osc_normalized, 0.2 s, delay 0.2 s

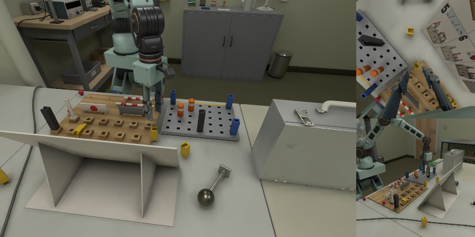R 481 330 150, 1 0 -100, 97 -25 1, 45. Base. Camera 961 534 533, -76 -18 -63, -26 97 3

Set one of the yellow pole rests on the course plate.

[0.000, 0.000, -0.057, -0.001, 0.001, 0.225, 0.35, 0.000, 0.000, 0.000]
